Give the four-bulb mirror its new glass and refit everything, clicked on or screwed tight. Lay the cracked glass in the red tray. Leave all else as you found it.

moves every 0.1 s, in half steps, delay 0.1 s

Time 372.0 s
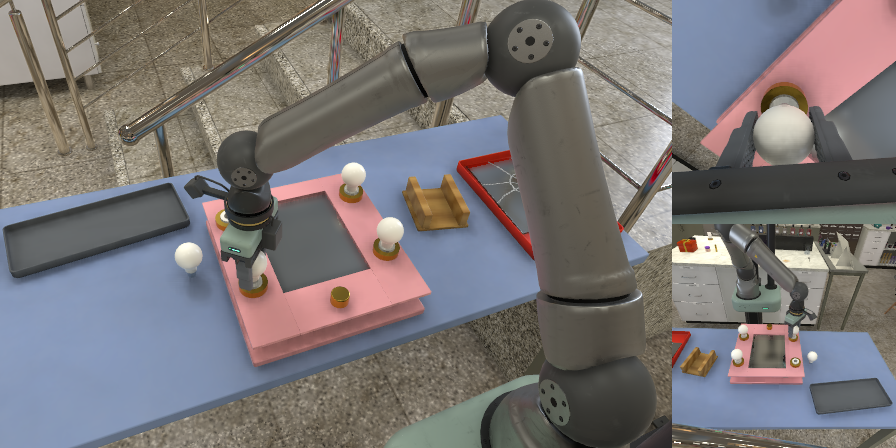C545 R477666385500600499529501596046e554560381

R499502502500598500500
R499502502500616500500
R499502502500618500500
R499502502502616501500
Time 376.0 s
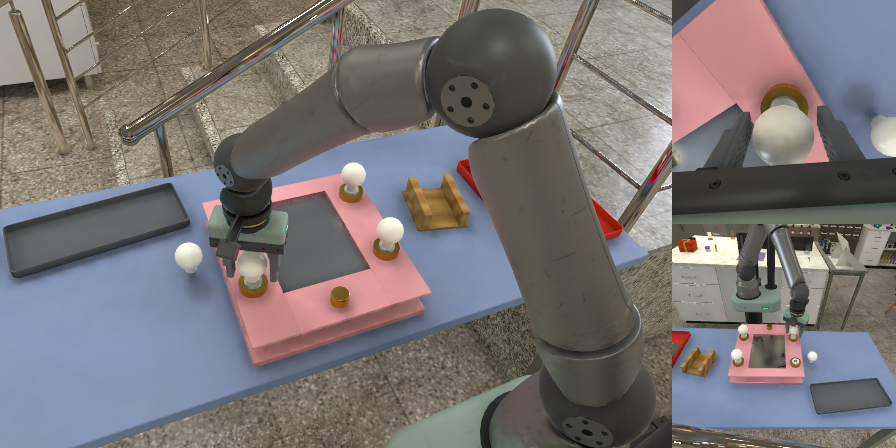C545 R477667385502600500401502488060e534549348

R500500500498384499500
R502500501500386500500
R500500500500384500500
R499500502500384500500
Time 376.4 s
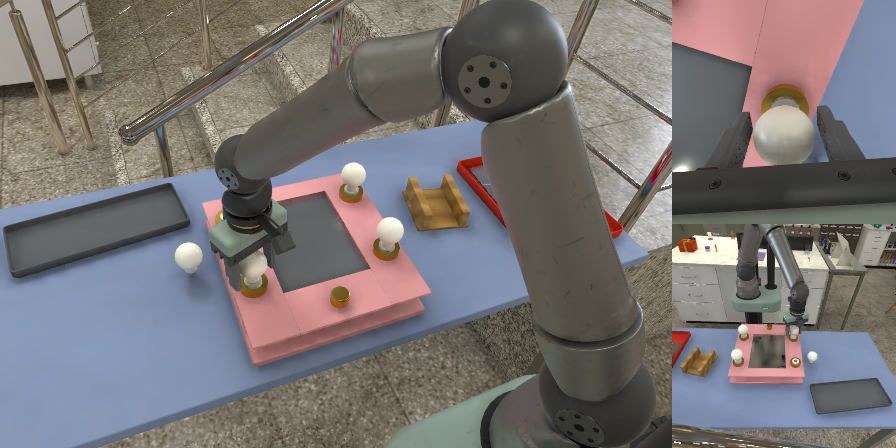C545 R477667385501600501446502416060e538549353

R499500502498386499500
R501500498498386499500
R500500500500384500500
R500502500500384500500
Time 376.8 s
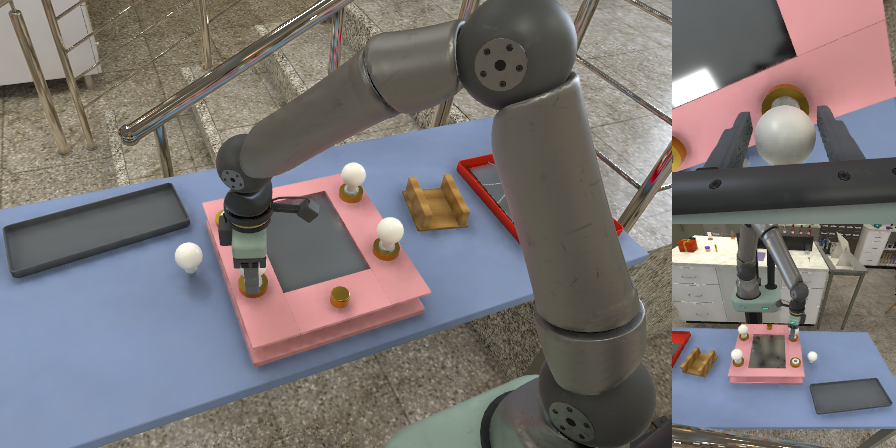C545 R477667386500600501530501405060e542550359

R500502500498384499500
R500500500498386499500
R500500500499386502500
R499500497499384502500
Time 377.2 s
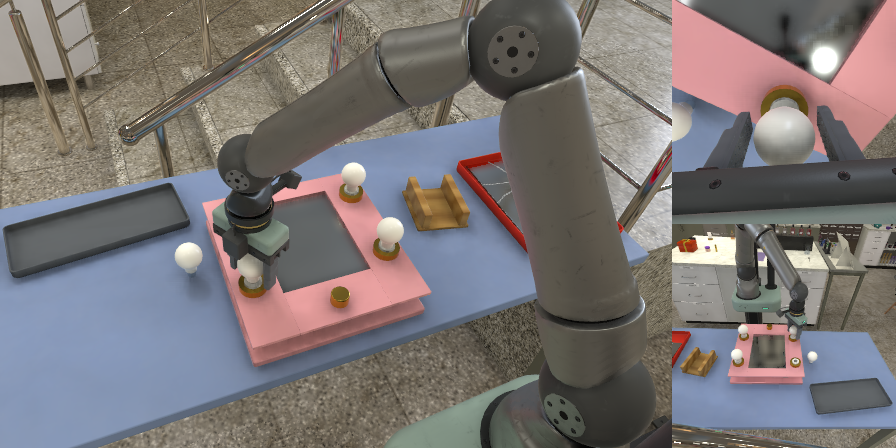C545 R477667386500600500588500453060e545552365

R501500498500384500500
R500500500500384500500
R500500500498384499500
R500500500498386499500
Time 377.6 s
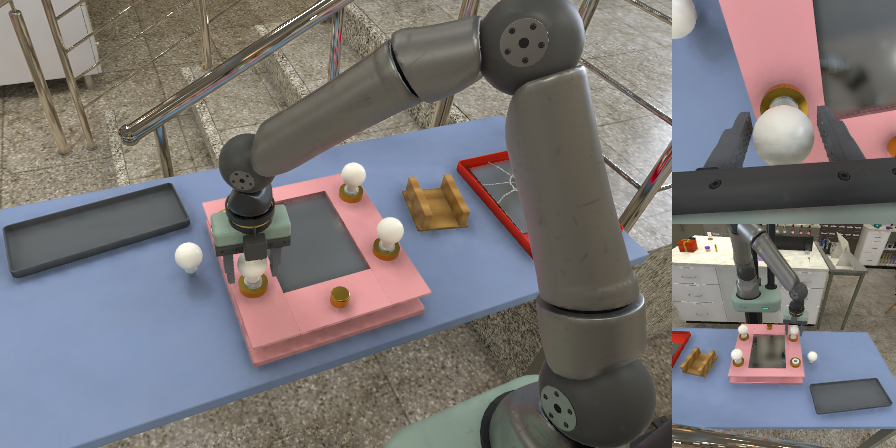C545 R477667385499600500593501538060e550555373

R500502500499390502500
R500500500499416502500
R500500500500448500483
R498500499500476500500
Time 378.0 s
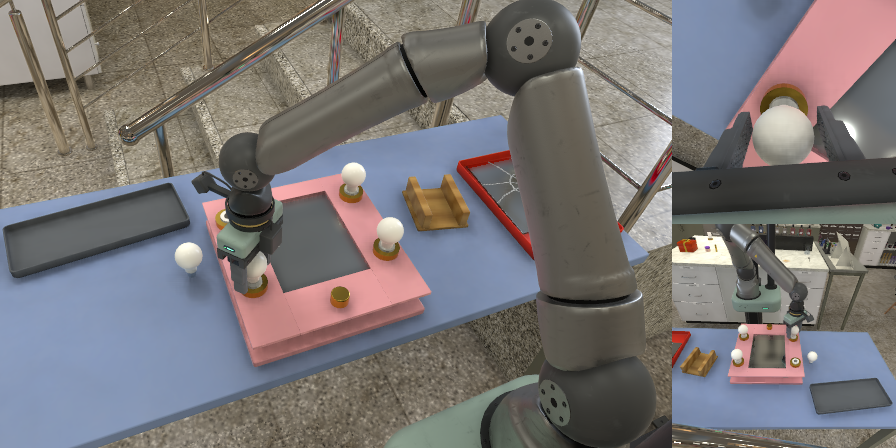C545 R477667385500600499540501592060e554560381

R500500500500492500500
hold
hold
R500500500500502500496
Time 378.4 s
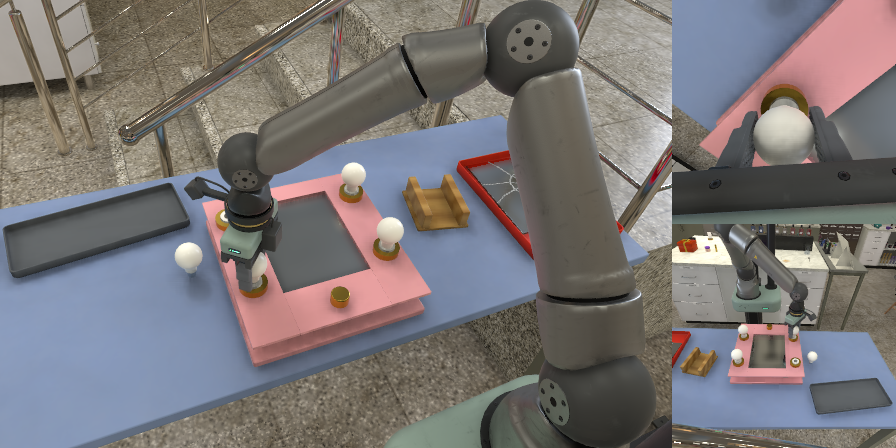C545 R477667385500600499529501596046e554561382

hold
hold
R502500501500548500500
R502502501500598500500
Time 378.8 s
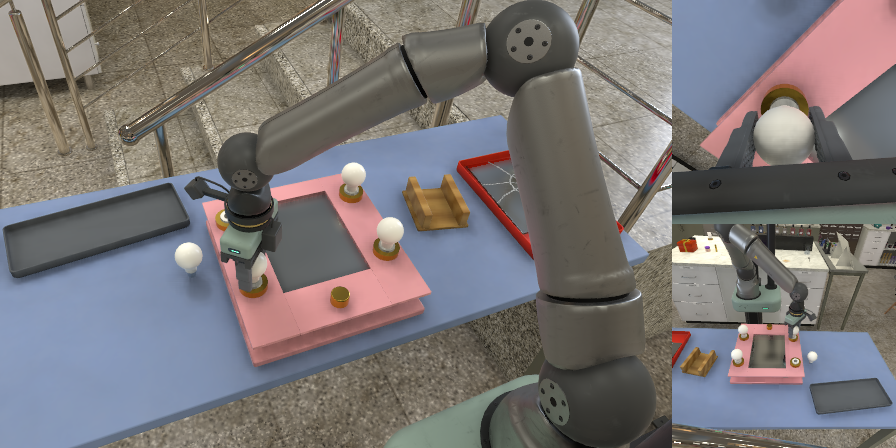C545 R477667385500600499534501594046e554561382

R500502500500614500500
R500502500500616500500
R500502500500616500500
R502502501500616500500
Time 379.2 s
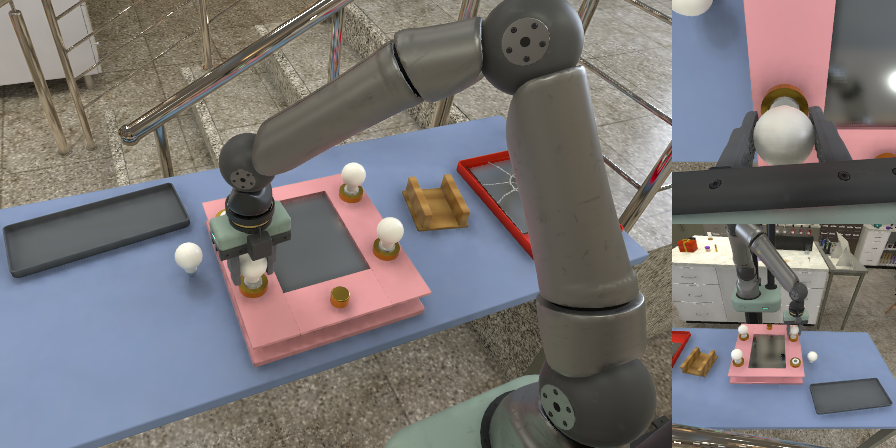C545 R477667385499600499593501536046e550556374

R502502501501616498500
R502502501501614498500
R500500500500614500500
R500500500501616498500
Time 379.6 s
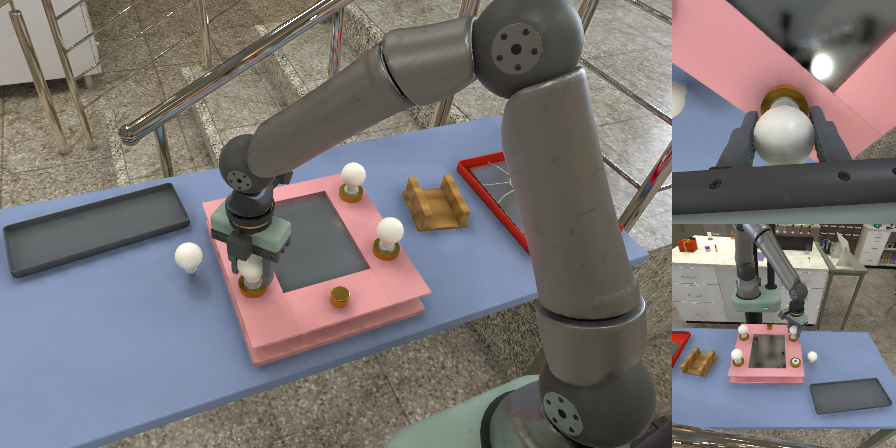C545 R477667385499600500581501442046e545551364

R500500500501616498500
R500500500501616498500
R500500500500616500500
R500500500500614500500
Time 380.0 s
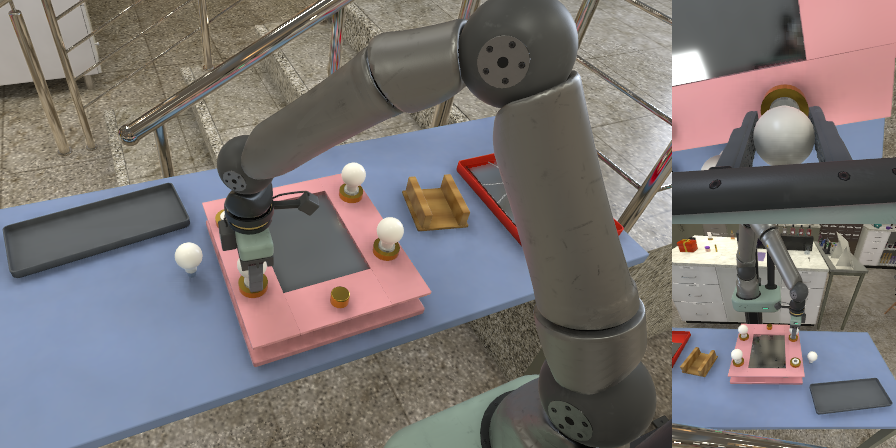C545 R477667385500600501517501402046e541550359

R500500500501614498500
R500500500500616500500
R500500500500616500500
R500500500501616498500
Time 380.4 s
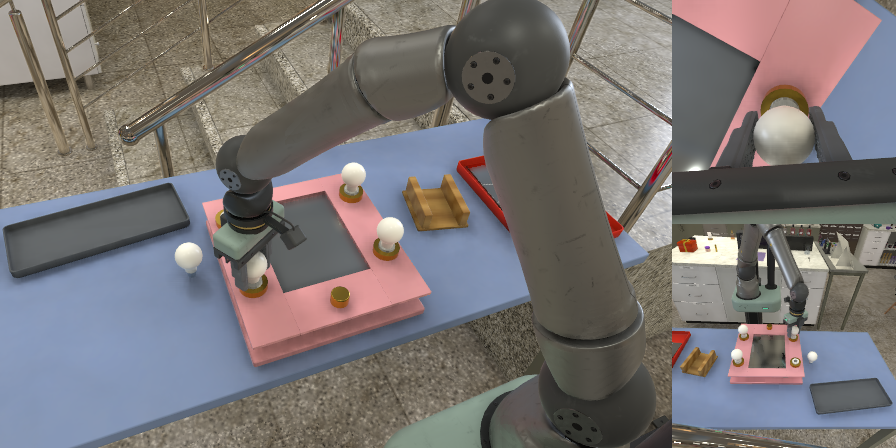C545 R477667385501600500427501431046e536549351

R500500500501614498500
R500500500501614498500
R500500500501616498500
R500500500501616498500
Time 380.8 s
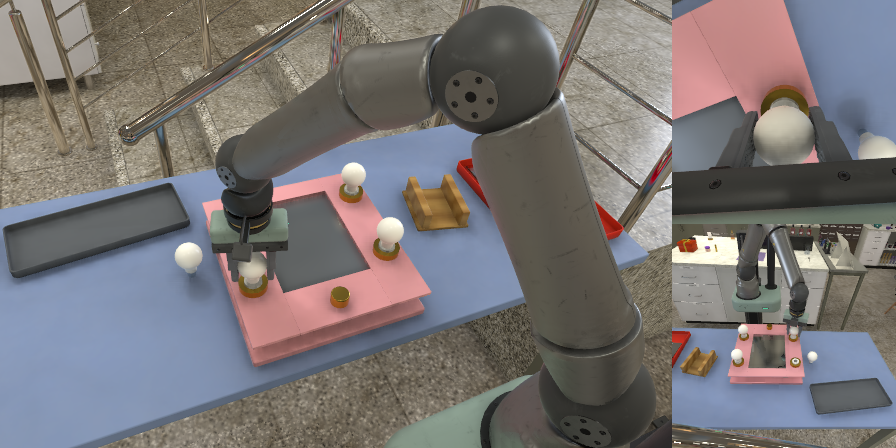C545 R477667385501600499400501500046e533549347

R502500501501616498500
R502500501501616498500
R502500501501616498500
R502500501501610498500
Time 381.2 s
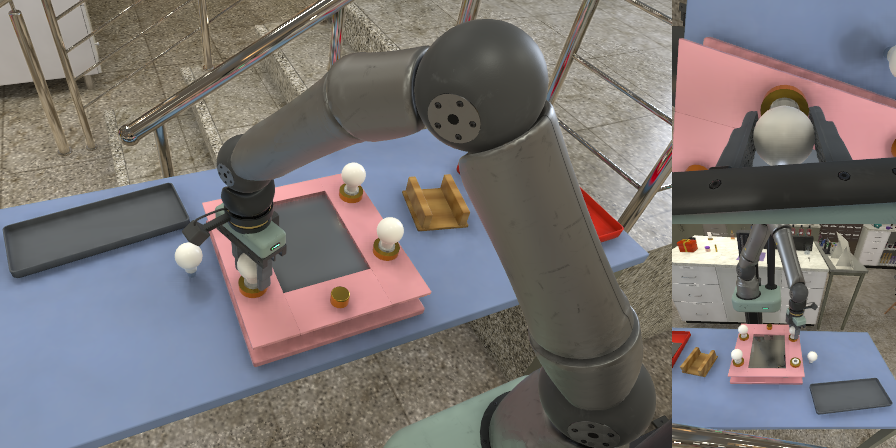C545 R477667385500600499437501578046e529550341

R502500501501584498500
R502500501501552498514
R502500501500526500500
hold
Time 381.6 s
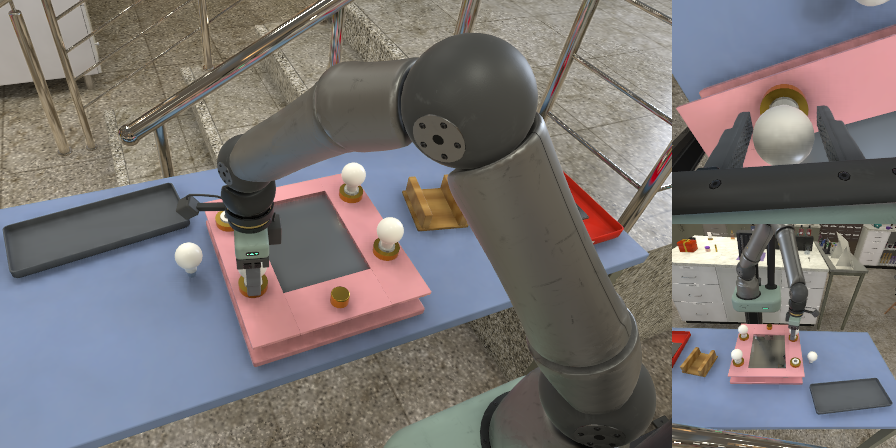C545 R477667385500600499488501599060e526551337

hold
R500500500499490497500
R500500500498450499500
R500502500500408500500
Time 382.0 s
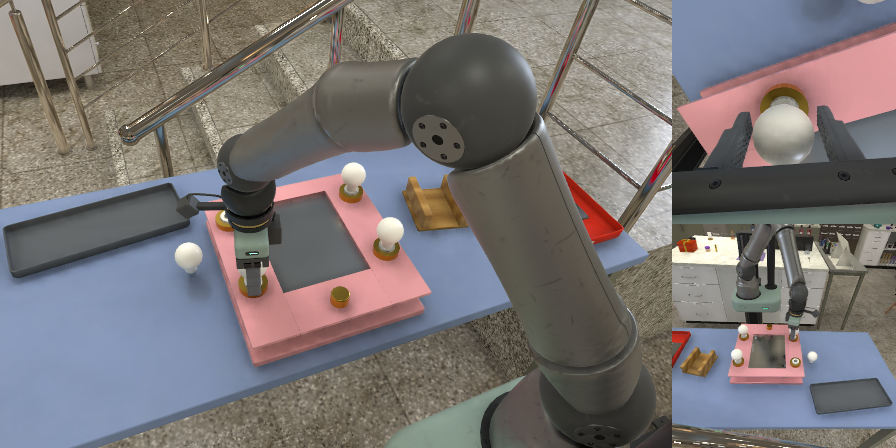C545 R477667385501600498481502598060e526551337

R500500500500388500500
R498500499500384500500
R499500502499386502500
R500500500497386501500
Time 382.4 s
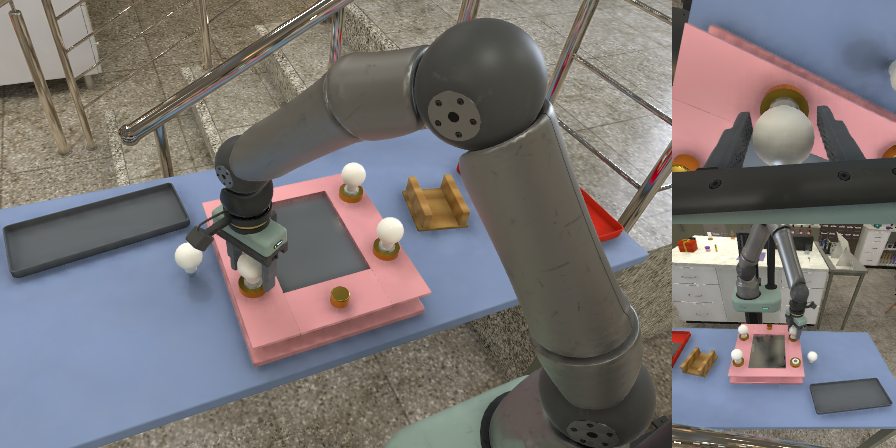C545 R477667385501600499409501542060e531550344

R500500500498386499500
R500500500500384500500
R500500500500384500500
R500500500500386500500
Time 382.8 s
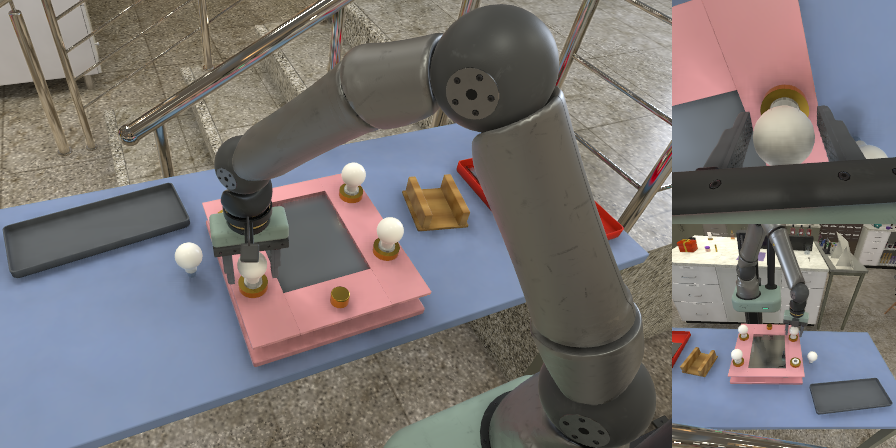C545 R477667385502600500406502467060e533549348

R500500500500386500500
R500500500500386500500
R500500500498384499500
R500500500498384499500
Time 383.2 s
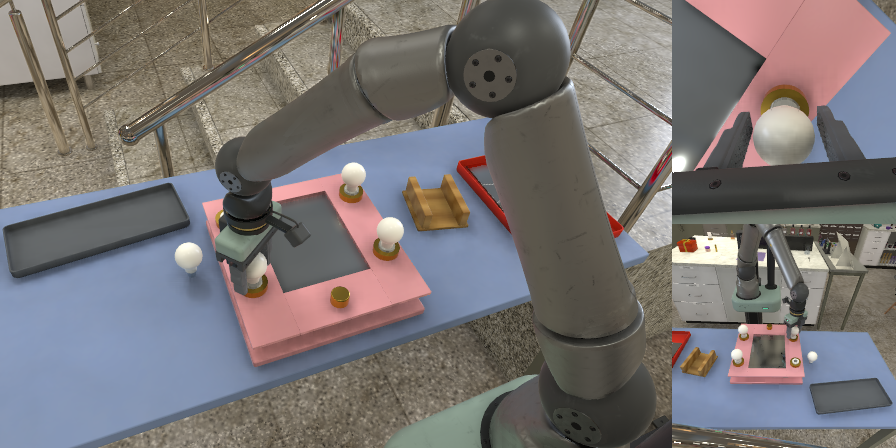C545 R477667385501600501475501403060e538550355

R500500500499386502500
R500500500500386500500
R500500500500384500500
R500500500498384499500
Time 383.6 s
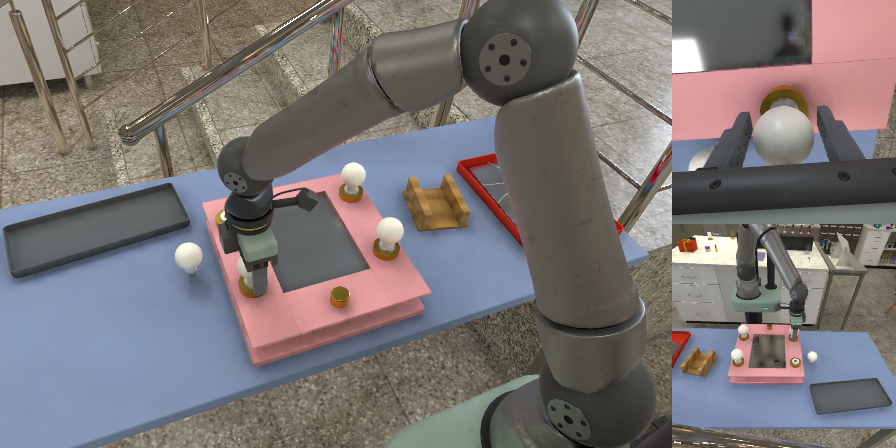C545 R477667385500600501559501419060e543551362

R500500500498386499500
R500502500500386500500
R500500500499386502500
R500500500499386502500e518514529
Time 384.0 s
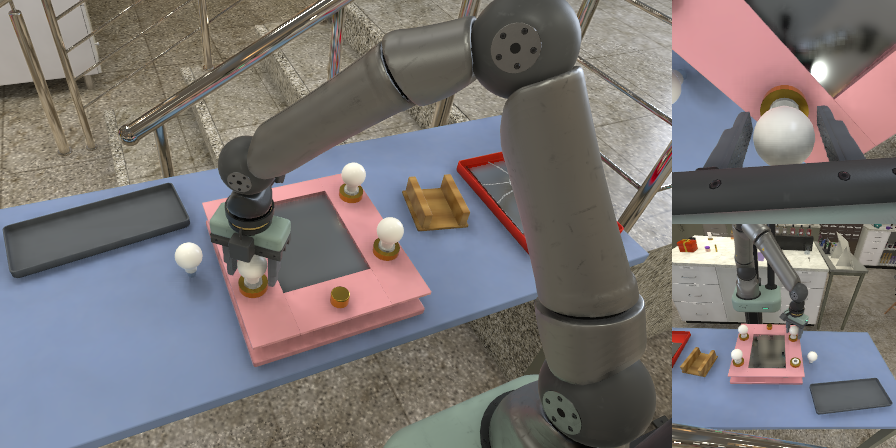C545 R477667385499600500598501482060e546553367

R500500500500386500500
R499500497500384500500
R500500500500384500500
R502500501498390499500
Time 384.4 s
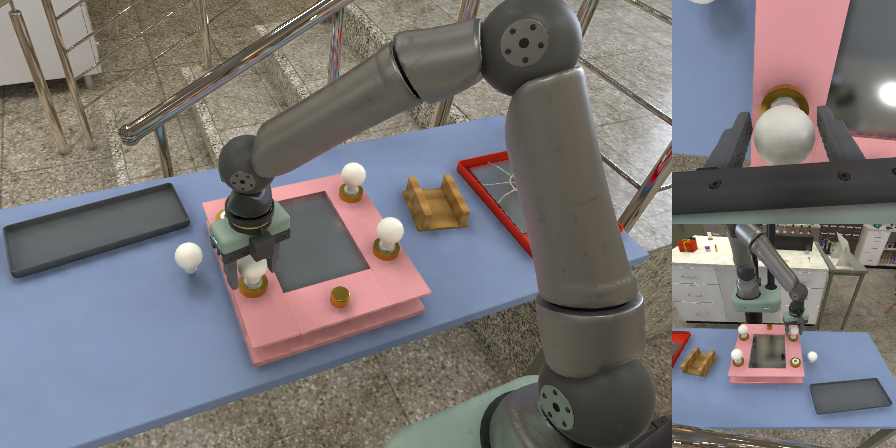C545 R477667385499600499577501564060e550556374

R500500500498418499500
R499502502500448500483
R500500500500474500500
hold
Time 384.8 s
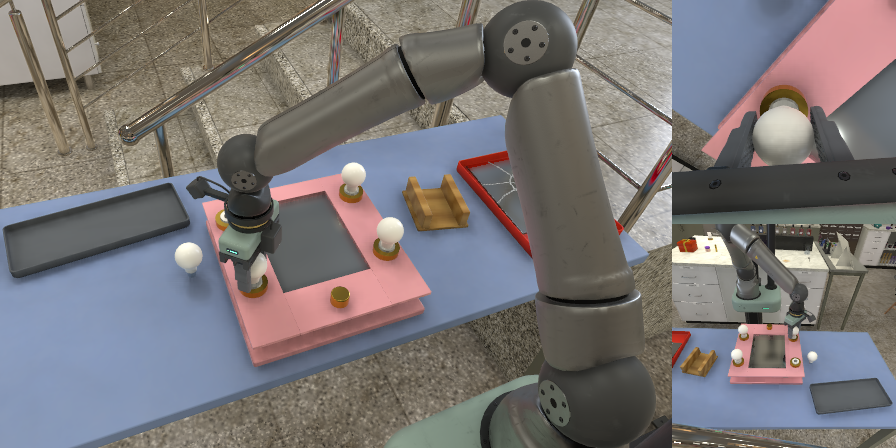C545 R477667385500600499531501595046e553561381

hold
hold
R502500501500502500496
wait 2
R502500501500548500500
R500500500500596500500
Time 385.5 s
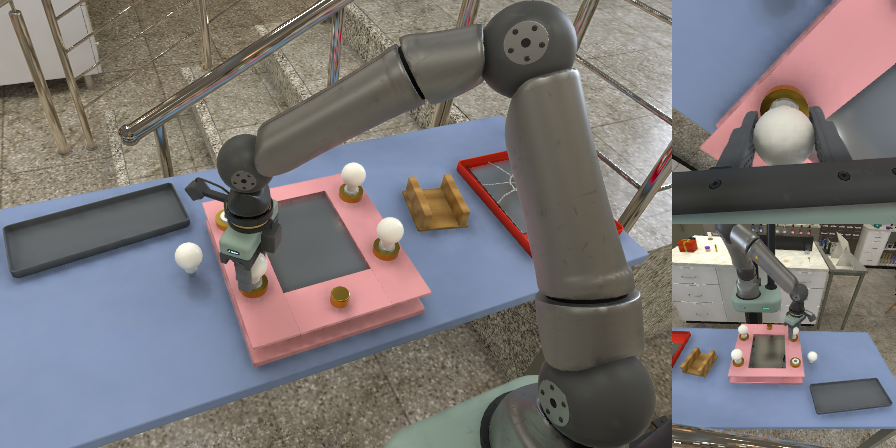C545 R477667385500600499544501590046e553560380

R500500500500612500500
R502500501500614500500
R502500501502614501500
R500500500502614501500
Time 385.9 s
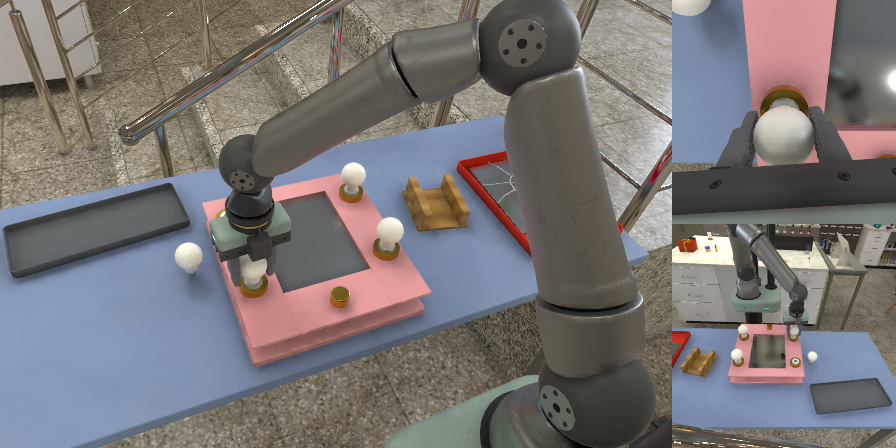C545 R477668385499600499597501526046e549555372

R500500500500614500500
R500500500500612500500
R500500500501612498500
R500500500501614498500
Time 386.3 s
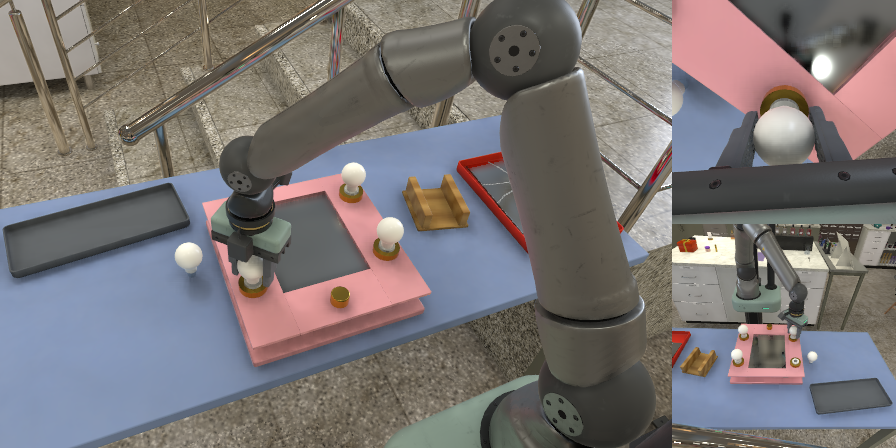C545 R477668386499600500588501453046e545552366

R500500500501614498500
R500500500501612498500
R500500500501612498500
R500500500500612500500
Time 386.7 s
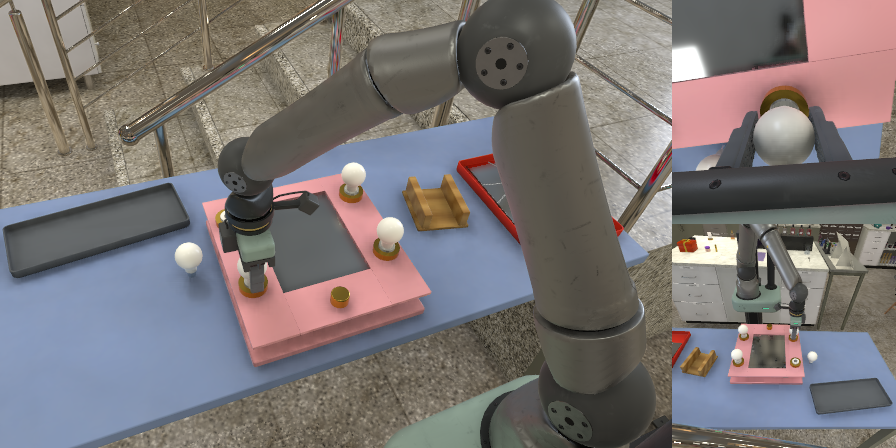C545 R477668385500600501511501401046e540550357

R500500500500612500500
R500500500501612498500
R499500502501614498500
R499500502501614498500
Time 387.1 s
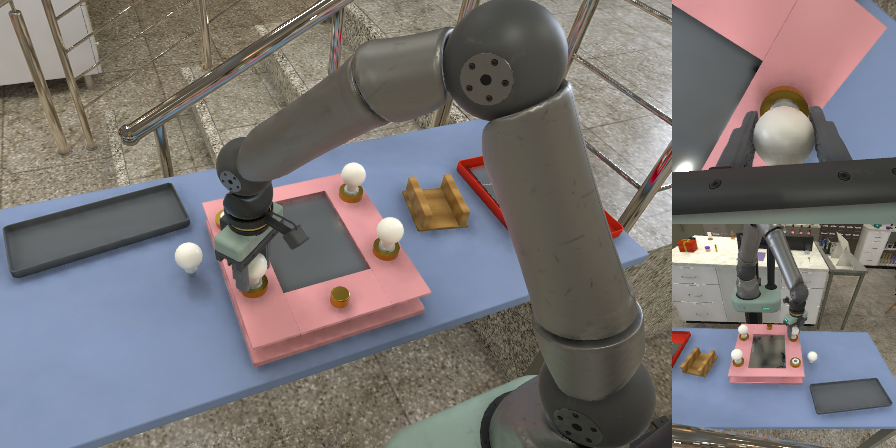C545 R477668385501600500432501427046e536550351

R499500502501612498500
R499500502501612498500
R501500503501614498500
R501500503501614498500
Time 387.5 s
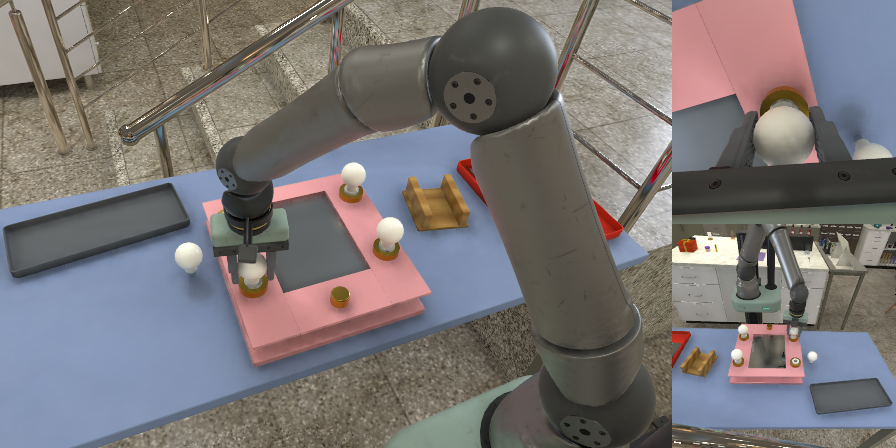C545 R477668385501600499400501504046e532550346

R501500503501612498500
R501500503501612498500
R502500501501614498500
R502500501501614498500
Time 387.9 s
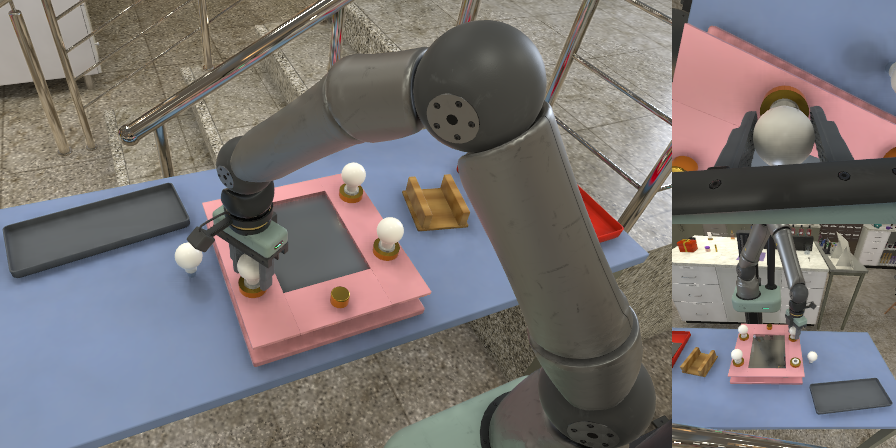C545 R477668385501600499434501575047e528550340

R500500500501576498500
R502500501500532500494
hold
R502500501500508500500
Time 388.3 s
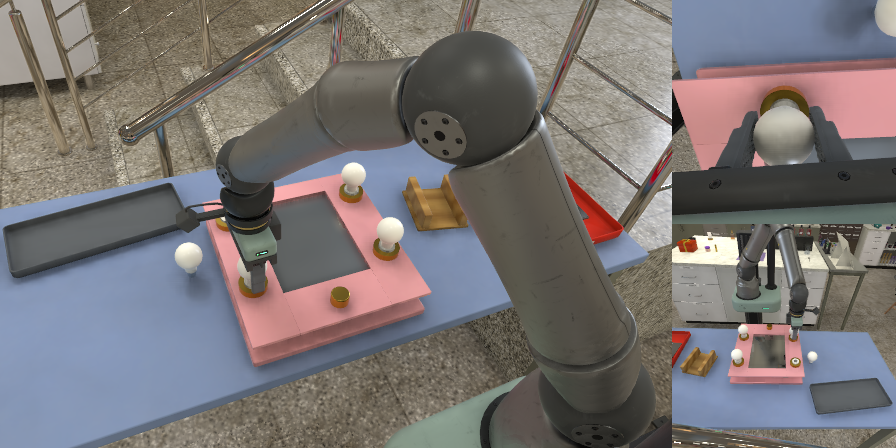C545 R477668385501600499459502591046e527551338

hold
hold
R502500501500508500518
hold
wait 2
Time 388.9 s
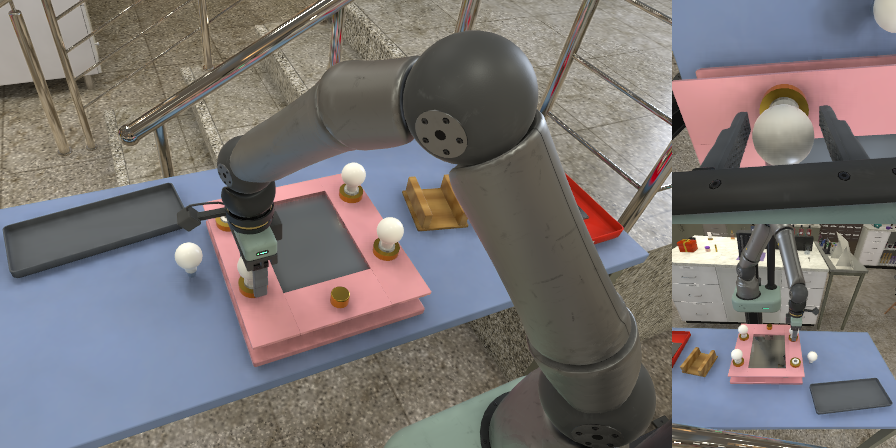C545 R477668385501600499461502592064e527551338

R500490500
R500468500
R498450499
R498442499
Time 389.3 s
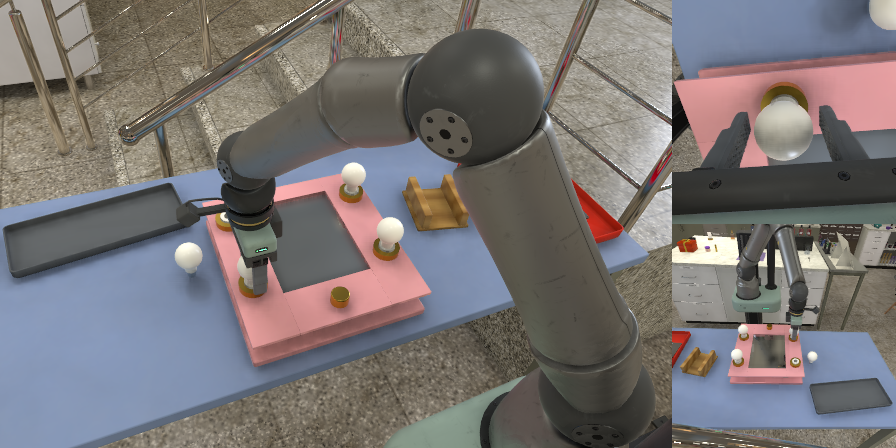C545 R477663385501600499462501593064e530549337

R485446509500486500500
R462456523500462500500
R439472535500438500500
R424488541500418500500
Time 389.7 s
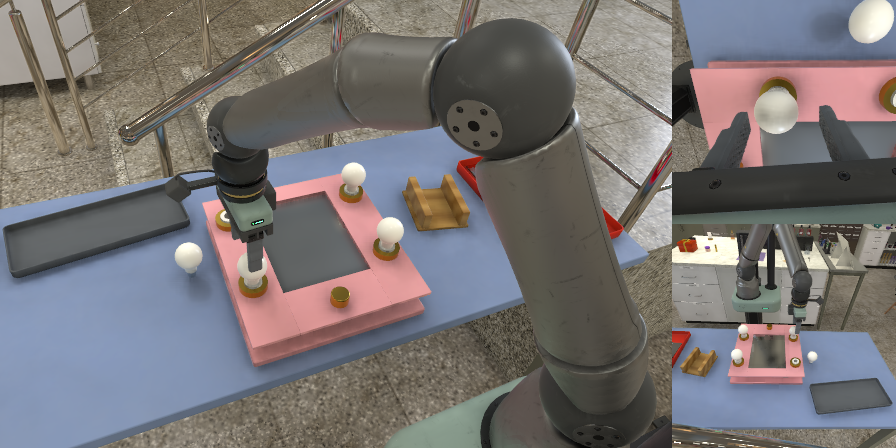C545 R473653388501600499451501587064e531548337

R417502547500406500500
R416516549500402500500
R427534543499402502500
R443556532499404502500
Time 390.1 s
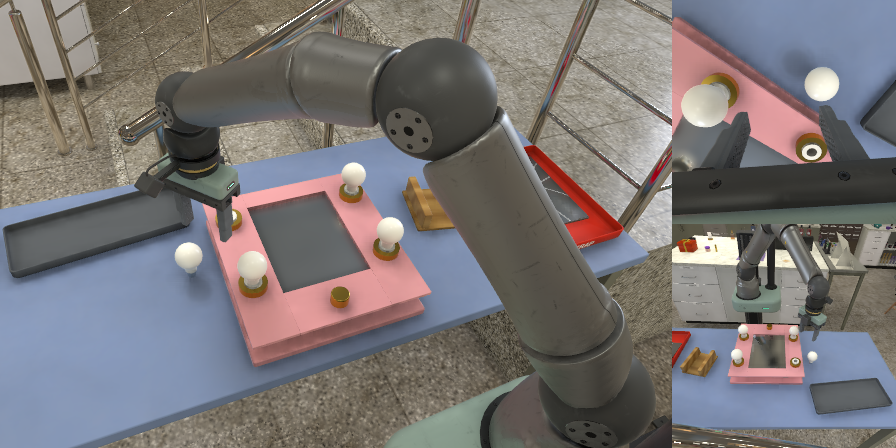C545 R454654399502600500404502528064e519562351

R463566521501412503500
R481562509501426503500
R494540504499450502500
R498518499499476502500
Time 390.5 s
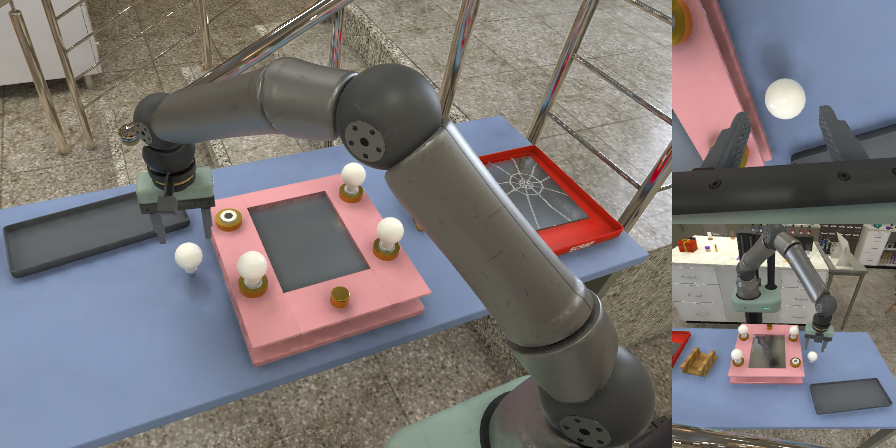C545 R447667403501600500405501468064e515570359

R500504500
hold
hold
hold
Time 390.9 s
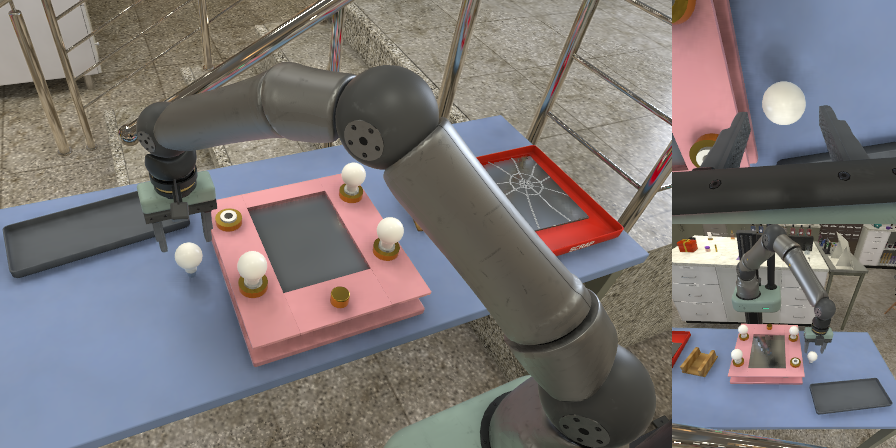C545 R447668403500600500407500462064e515570359

hold
R498498499
hold
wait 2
R502524501
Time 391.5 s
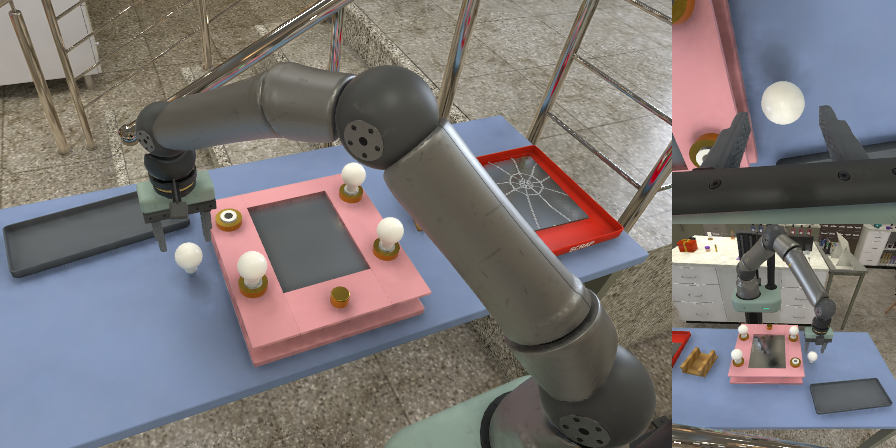C545 R447668403500600500407500462064e515570359

R502546501
R502556501
R501550498
R501546498
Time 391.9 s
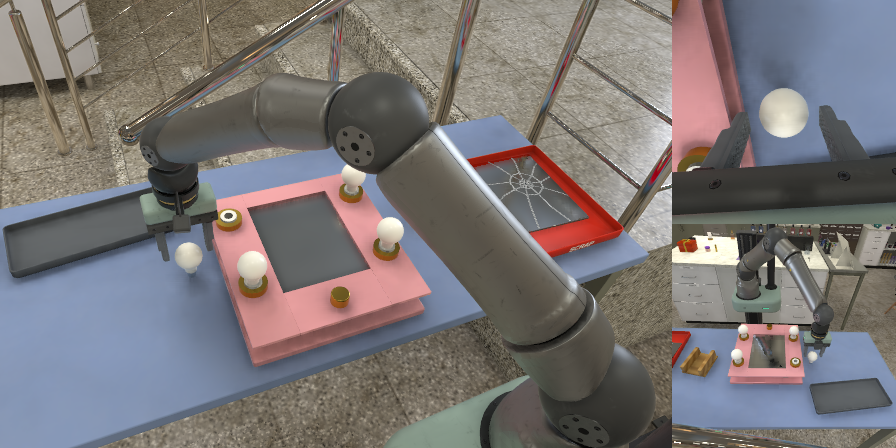C545 R447676403500600500407500462064e513573360

R500540500
R500522500
hold
R500500500
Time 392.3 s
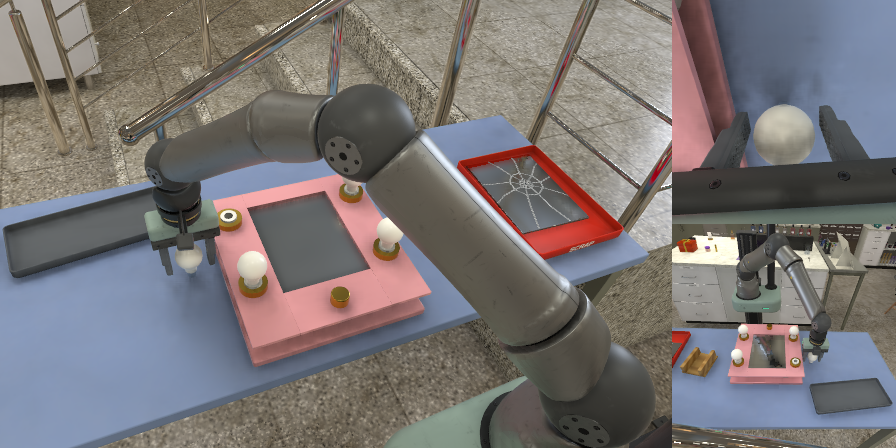C545 R447684403500600500407500462064e511577361

R500500500501500498480
hold
R500500500
hold
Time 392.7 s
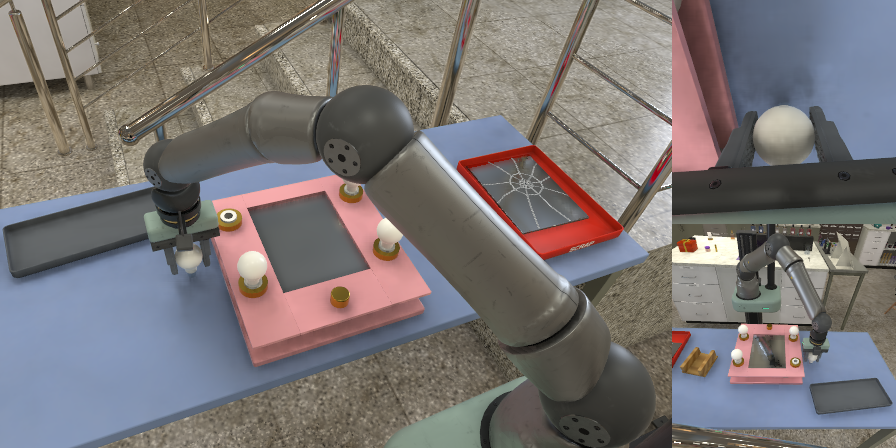C545 R447684403501600500407501462046e511577361

hold
R500500500499502502497
hold
R500500500500500500500
hold
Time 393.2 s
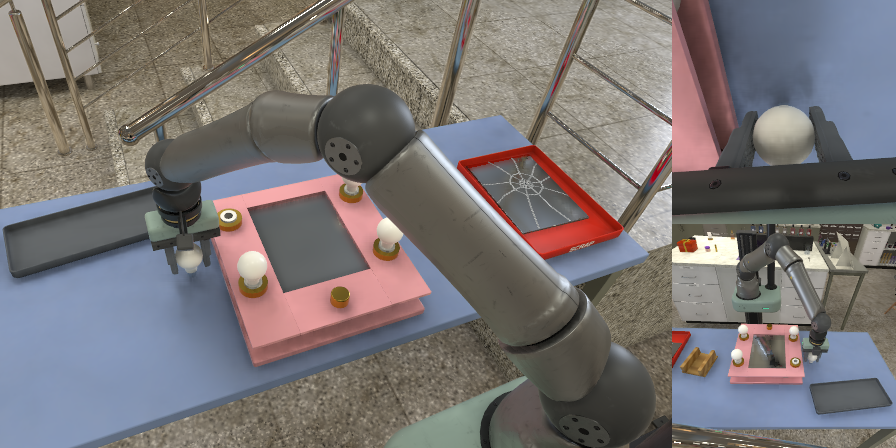C545 R447684403500600500407500463046e511577361

R500498500
R500490500
R500480500
R500476500
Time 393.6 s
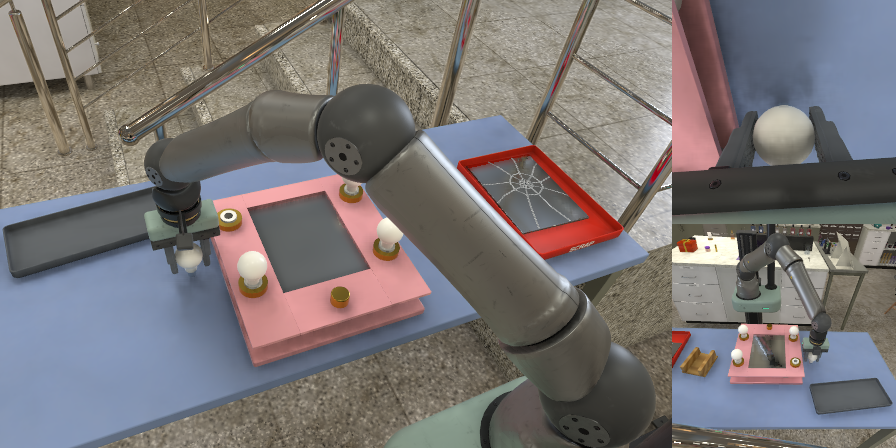C545 R447682403500600500407500463046e512576361

R500476500
R500476500
R500476500
R500476500
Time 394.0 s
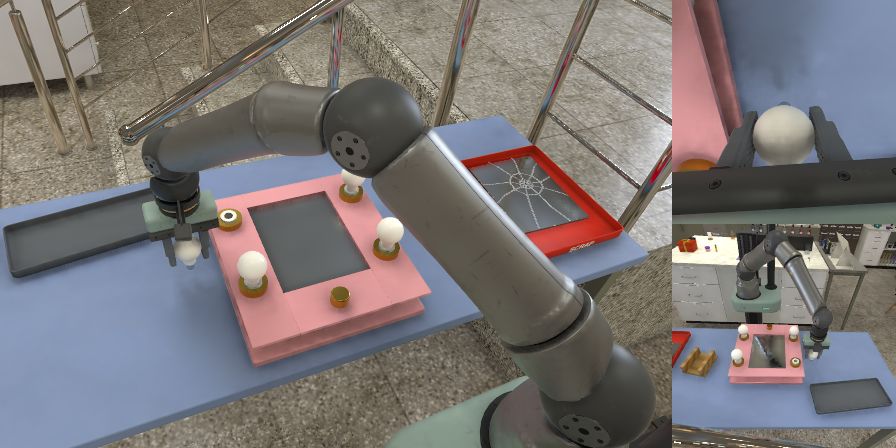C545 R447678403500600500407500463046e513574360

R500476500
R500476500
R500476500
R500476500500498500500
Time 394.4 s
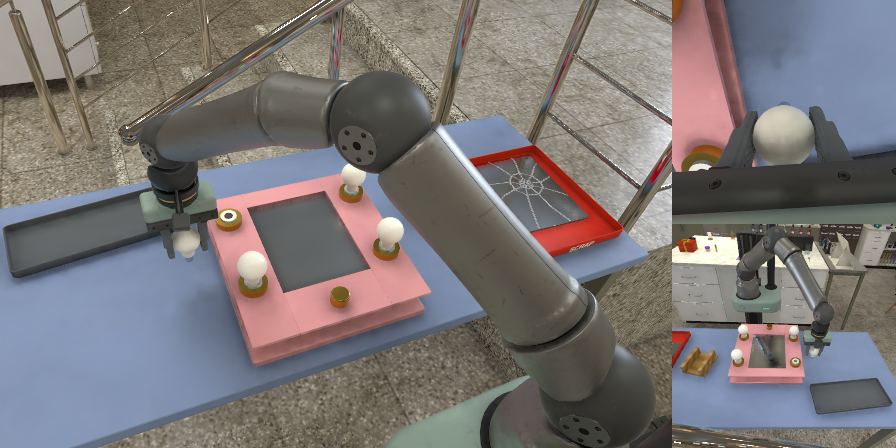C545 R447672403500600500407500463046e515571359

R500476500500492500500
R499476502500472500500
R501476503500446500500
R503478503500418500500
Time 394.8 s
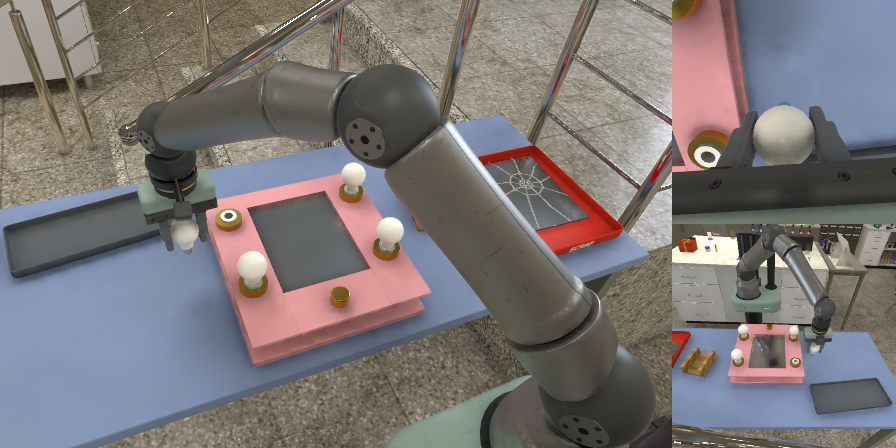C545 R447666403500600500414500449046e517569360

R504478506498398499500
R505480509498388499500
R509482510500388500500
R510484513500388500500
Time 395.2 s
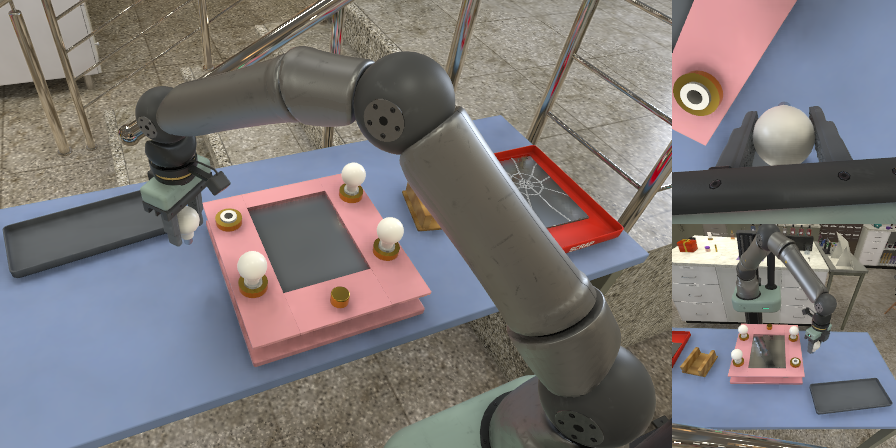C545 R448662404501600500474500403046e522568366

R511486515500386500500
R512492518500386500500
R514494517498388499500
R514498519498388499500
